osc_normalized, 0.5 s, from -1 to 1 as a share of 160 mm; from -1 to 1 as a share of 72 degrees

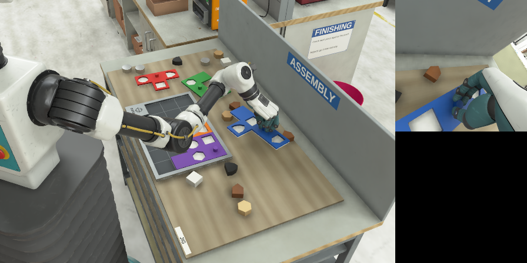R 510 -528 104, 0 -1 -100, -6 -100 1, 7, tips 15 35 124, 24 57 125, 6 58 125, -10 43 56, -22 42 51. Base. Camera -525 -652 1021, 69 25 -68, 34 -94 0

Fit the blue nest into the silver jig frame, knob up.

[-0.163, 0.436, -0.003, -0.005, 0.006, 0.447, 1.00, 0.000, 0.000, 0.000, 0.000, 0.000, 0.000, 0.000, 0.000, 0.000, 0.000, 0.000, 0.000, 0.000, 0.000, 0.000, 0.000, 0.000, 0.000]
